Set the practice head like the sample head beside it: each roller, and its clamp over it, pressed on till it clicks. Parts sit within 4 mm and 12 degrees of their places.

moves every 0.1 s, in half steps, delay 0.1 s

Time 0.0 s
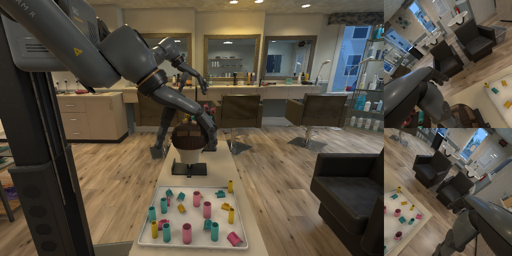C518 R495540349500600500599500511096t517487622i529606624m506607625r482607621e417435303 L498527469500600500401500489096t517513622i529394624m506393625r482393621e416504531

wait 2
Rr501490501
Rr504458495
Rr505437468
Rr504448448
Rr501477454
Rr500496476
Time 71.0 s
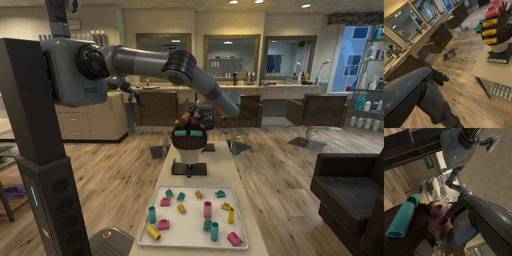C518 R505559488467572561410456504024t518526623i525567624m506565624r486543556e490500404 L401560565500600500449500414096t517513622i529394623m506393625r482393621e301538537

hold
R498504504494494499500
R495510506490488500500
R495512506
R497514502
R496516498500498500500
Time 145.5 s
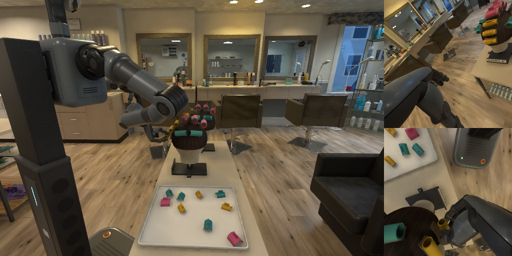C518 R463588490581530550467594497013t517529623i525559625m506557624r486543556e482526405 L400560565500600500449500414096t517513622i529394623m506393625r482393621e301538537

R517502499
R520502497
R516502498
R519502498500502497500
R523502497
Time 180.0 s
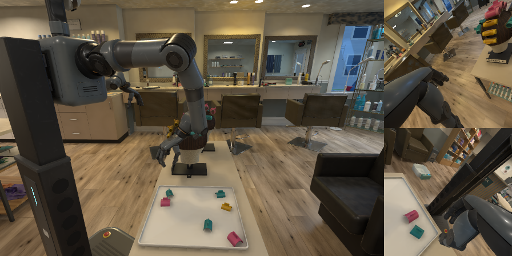C518 R473609441490599506407493464033t517522623i526571624m506571625r487541566e490492405 L400560565500600500449500414096t517513622i529394623m506393625r482393621e301537536

R507582477525486519500
R504570482520490513500
R502550486512494506500
R500526493
hold
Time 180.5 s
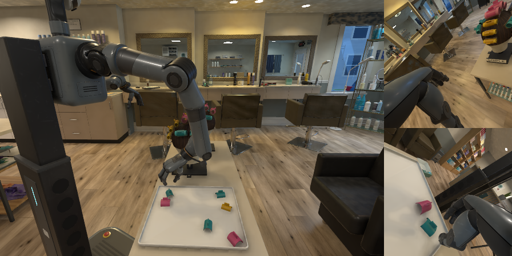C518 R474625437478596519411488456033t517522623i526571624m506571625r487541566e490505406 L401560565500600500449500414096t517513622i529394623m506393625r482393621e301537536

hold
R500498500
L500500500
hold
R501508494t500505500i500496500m500494500
R499520486
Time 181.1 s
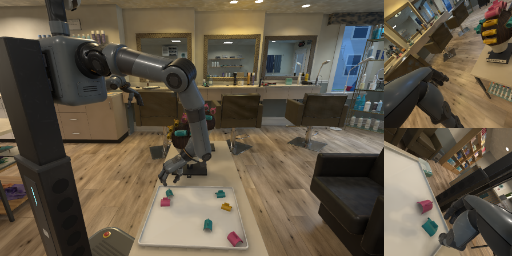C518 R474625437478596519411488456033t517522623i526571624m506571625r487541566e489505407 L400560565500600500449500414096t517513622i529394623m506393625r482393621e301537536

R498530481i500496500m500494500
R501532484t500504500i500496500m500494500
R500526490i500496500m500494500
R499516496t500503500i500496500m500494499
R499508498t500504500i500495500m500494499
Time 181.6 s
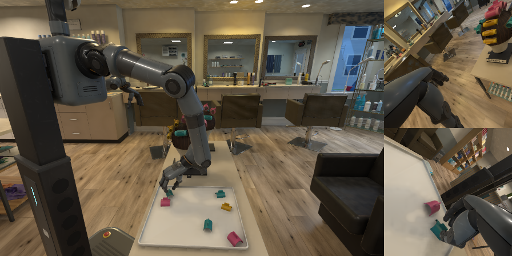C518 R474632433478596519411488456018t517528623i525565625m506561625r487541566e488511407 L401560565500600500449500414096t517513622i529394623m506393625r482393621e301537536

Rt500504500i500496500m500495500
Rt500504500i500495500m500496500
Rt500504500i500495500m500495500
Rt500504500i500495500
Rt500504500i500495500
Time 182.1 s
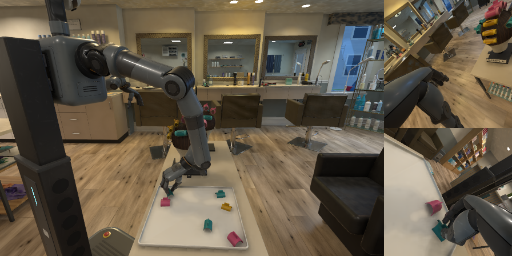C518 R473634433478596519411488456006t517534623i524558625m506554624r487541566e488511407 L400560565500600500449500414096t517513622i529394623m506393625r482393621e301537536

Ri500495500
Rt501506498i500497498m500497498r500500499
R500488500t501513495i500494497m500493496r500500497
R500468500t502519492i499492496m500491495
R504446505501510504500t502518493r500500497
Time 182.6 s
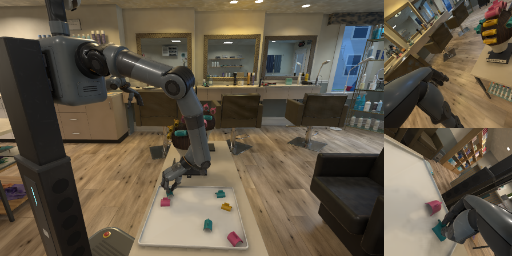C518 R473632433478596519411488456000t517537623i524554624m506551624r487541565e489508406 L401560565500600500449500414096t517513622i529394623m506393625r482393621e301537536

R506426511503522513500m500491496r500500497
R511420517505530519500
R517422525506532521500r500500497
R519426531506532521500
R522430536507534520500m500491495r500501497
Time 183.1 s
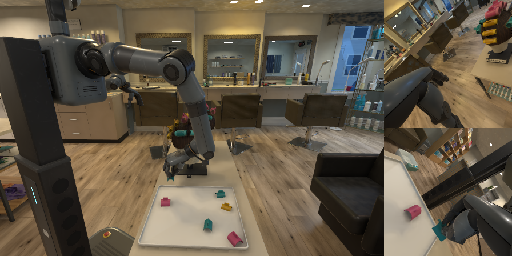C518 R476611438471592527406477477000t517537623i524554624m506551624r487541560e488496400 L400560565500600500449500414096t517513622i529394623m506393625r482393621e301537536

R525436536509534521500
R528442534510534520500
R531448531511534517500r500501498
R531454524511534517500
R532458519511532517500
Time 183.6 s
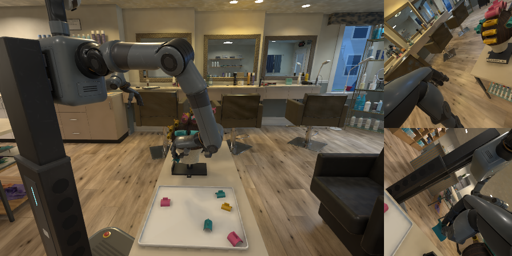C518 R482596447467584543407462502000t517537623i524554624m506551624r487542558e487491398 L400560565500600500449500414096t517513622i529394623m506393625r482393621e301537536

R532460516511532517500
R533464510512534519500
R529468505512534519500
R527472502511532517500
R527474502511532517500
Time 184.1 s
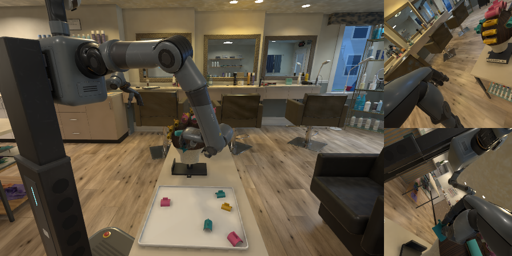C518 R492584452470572562421444527000t517537623i524554624m506551624r486543556e486489395 L400560565500600500449500414096t517513622i529394623m506393625r482393621e301537536

R526476505510532520500
R525478506511532522500
R522480506512530519500e501502502 Le500502500
R519482505512530519500
R520484507513530520500
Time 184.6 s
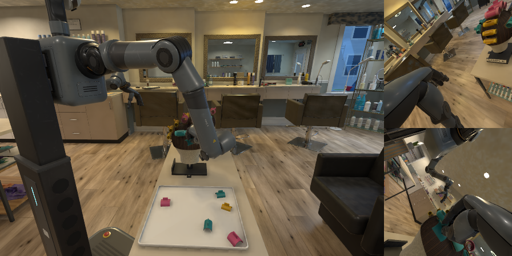C518 R500577453478560577444428541000t517537623i524554624m506551624r486543556e486490394 L400560565500600500449500414096t517513622i529394623m506393625r482393621e301537536

R518486507513530523500
R518486507513528523500
R516488508513528520500
R513490510514528522500
R513490513515528523500
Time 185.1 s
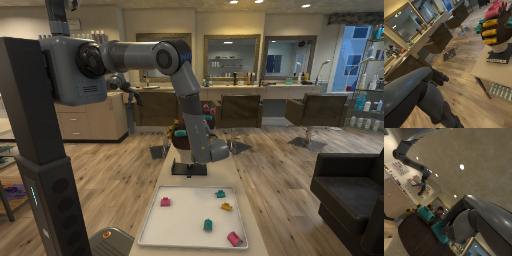C518 R504573455489548587470415543000t517537623i524554624m506551624r486543556e485492394 L400560565500600500449500414096t517513622i529394623m506393625r482393621e301537536

R507496520514524522500
R502504526511520517500
R500506523507514512500
hold
hold
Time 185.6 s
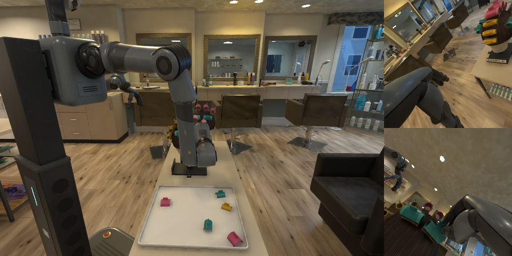C518 R507572461499537593495407536000t517537623i524554624m506551624r486543556e485496394 L400560565500600500449500414096t517513622i529394623m506393625r482393621e301537536

hold
hold
R497502510500498487500
R495504519500494477500
R496508521501496484500
R495510519
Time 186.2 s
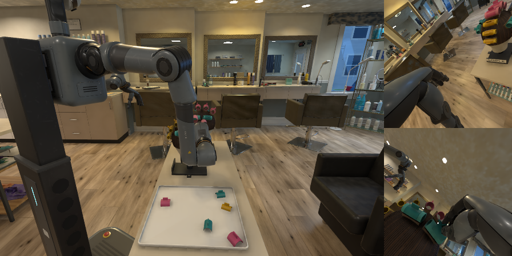C518 R506573464501536593485408536000t517537623i524554624m506551624r486543556e485498394 L400560565500600500449500414096t517513622i529394623m506393625r482393621e301537536

R492508519
R491506522498498501500
R489508526
R487510533
R487510533500498503500
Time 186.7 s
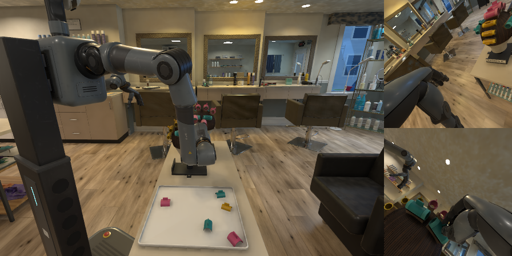C518 R505574466501536593485408536000t517538623i524554624m506551624r486543556e485499395 L401560564500600500448500414096t517513622i529394623m506393625r482393621e301537536

L497504510
R492506519 L496504511
R496502508499500498500 L496504511
R500498500
R502496496499500498500 L501502504
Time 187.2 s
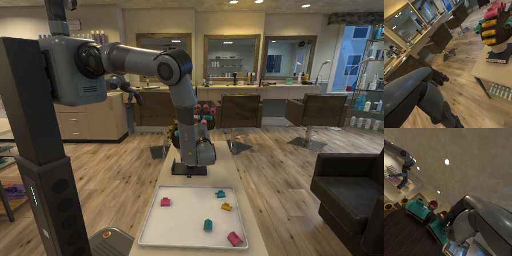C518 R505574466501536593485408535000t517537623i524554624m506551624r486543556e486499395 L400560565500600500449500414096t517513622i529394623m506393625r482393621e300537536

R502496496 L503500500
R502496496 L503500498
R502496496500502500500 L503500498
R501496494
hold
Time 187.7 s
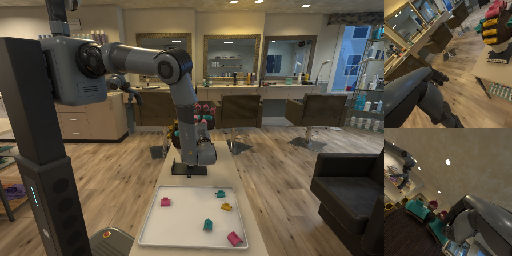C518 R505574466501536593485408536000t517537623i524554624m506551624r486543556e486498395 L401560565500600500449500414096t517513622i529394623m506393625r482393621e301537536

Rt501514496i500494498m500494497
R502498496t500505499i500498499m500498499
R502496493t500499500i500501500m500501500
R507488480i500501500
R508482461497500500500t500498500i500502500m500502500
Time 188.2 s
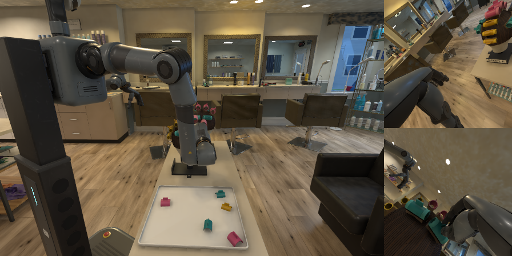C518 R506573465502536593485408536002t517535624i524555624m506552624r486543556e485497394 L401560565500600500449500414096t517513622i529394623m506393625r482393621e301537536

R494480446489502498500t500497500i500504500m500505500r500500501 L498500501
R479486436479506499500t500491500i501510500m500513500r500499505 L496500501
R461506432472508499500t500486500i501514500m500517500r500497506
R447526434469508496500t500490500r500498507
R449542436468508494500r500499505
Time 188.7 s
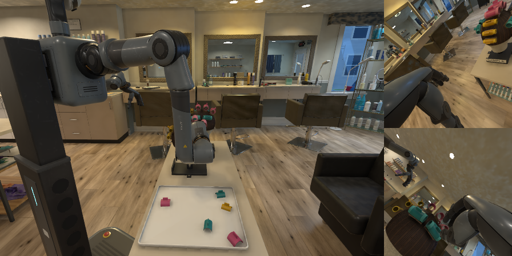C518 R502572450506550587485415550020t517528623i525564624m506563624r487541561e483485391 L401560565500600500449500414096t517513622i529394623m506393625r482393621e301537536

R457554437466506495500m500503500r500500504
R465560438465504497500
R472562441466504495500
R473564442465504494500
R473566445465504494500
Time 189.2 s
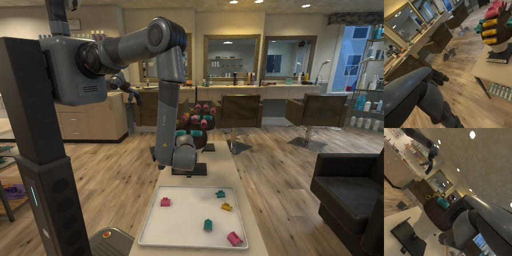C518 R492587432514574566485435575032t517522623i526570624m506571624r487540566e482481389 L400560565500600500449500414096t517513622i529394623m506393625r482393621e301537536

R471568449465502497500
R469568456465502497500
R462568466465504494500
R453568478465504494500
R450566490466504495500
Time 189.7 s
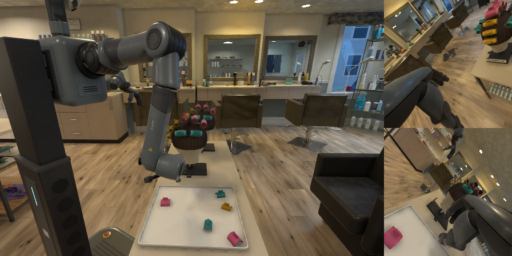C518 R482609417521591535485467593032t517522623i526570624m506571624r487540566e481486387 L400560565500600500449500414096t517513622i529394623m506393625r482393621e301537536

R453562501468504497500e507526510
R462550506476504498500e506526508 Le500496503
R474538509487502500500
R487522503494500499500
hold
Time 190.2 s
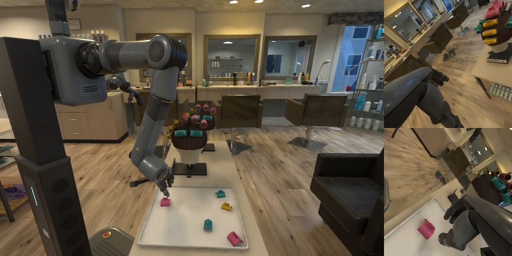C518 R472623417524596515487487598032t517522623i526570624m506571624r487540566e482493388 L400560565500600500449500414096t517513622i529394623m506393625r482393621e301537536

L500498500
hold
R500502503t500503500i500499500m500498500
R495518504t500505500i500497500m500495500
R489534506499500498500i500497500
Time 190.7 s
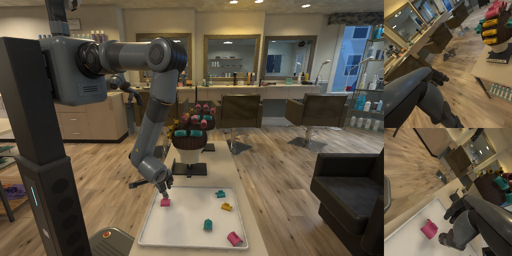C518 R472624417524596515487488598032t517523623i526570624m506571624r487540566e482493388 L400560565500600500449500414096t517513622i529394623m506393625r482393621e301537536

R489536506t500504500i500497500m500495500
R492532506t500503500i500497500m500495500
R495522504t500503500i500497500m500495500
R498512501t500503500i500497500m500495500
Rt500503500i500497500m500495500
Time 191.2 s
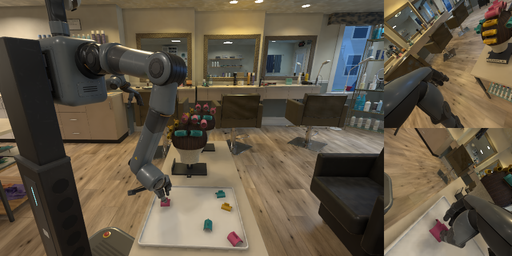C518 R469632418525596515487488598019t517529623i525566624m506563624r487540566e481501388 L401560565500600500449500414096t517513622i529394623m506393625r482393621e301537536

Rt500504500i500497500m500495500
Ri500496500m500495500
Rt500504500m500495500
Rt500504500i500496500m500495500
Rt500504500i500496500m500496500
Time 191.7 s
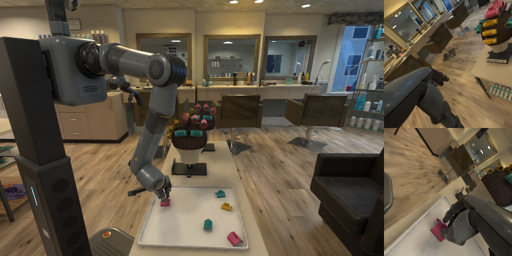C518 R469633418525596515487488598008t517533623i525561624m506555625r487540566e481502388 L400560565500600500449500414096t517513622i529394623m506393625r482393621e301537536

Rt500504500i500496500
R500496500t499500500i500496500m500499500
R500478500i500496500
R500458503503496500500t500505498i500499499m500497498
R501442514511486504500t502514496i500497499m500494497r500501498
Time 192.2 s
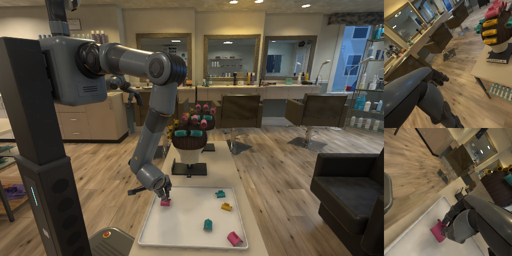C518 R469631418525596515487488598002t517535624i524556625m506553625r487540566e482500388 L401560565500600500449500414096t517513622i529394623m506393625r482393621e301537536

R500434530519476508500t503520493i500494497m500491495r500500497
R500432540522470509500t502519493i499492497m500491495
R501432547523470507500i499491496m500490495r500500497
R504428552523468507500r500500497
R506426554520466507500r500500497
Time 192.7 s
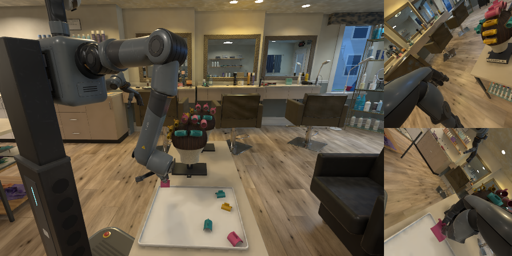C518 R469611429512593536465470589000t517539623i524556624m506552624r487540563e482484389 L401560565500600500449500414096t517513622i529394623m506393625r482393621e301537536

R507422552519466505500r500500497
R510420553518466504500
R515416549517466502500r500501497
R521412547516466501500
R527410545514464499500
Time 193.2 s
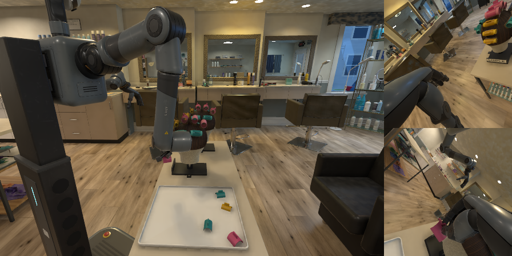C518 R471590442496586550443457570000t517538623i524556624m506551624r487541559e481472391 L400560565500600500449500414096t517513622i529394623m506393625r482393621e301537536

R534410542512464499500r500501499
R543410540510462497500
R550414542508462497500
R559420548505462496500
R566428553504464495500
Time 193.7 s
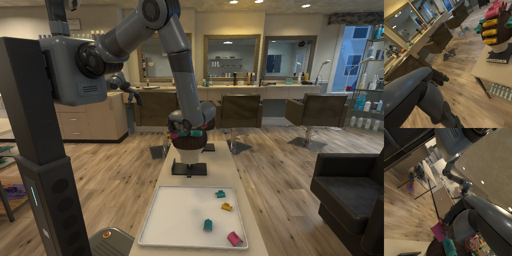C518 R482563455478582553420454538000t517538623i524556624m506551624r487542557e478462394 L400560565500600500449500414096t517513622i529394623m506393625r482393621e301537536

R567440562501464494500
R566448570498462494500
R562460578494464492500
R559472583491466492500e548604549
R552486588488468491500e548602579
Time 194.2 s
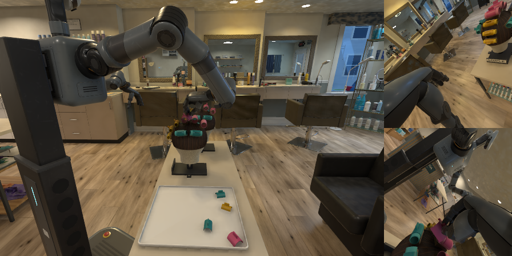C518 R499548474466585541409460508000t517538623i524556624m506551624r487542557e488482401 L401560565500600500449500414096t517513622i529394623m506393625r482393621e301537536

R543498586487470493500e540584605
R525514566488480494500e524558590
R510524546492490496500e512538561
R501518517
R498506501
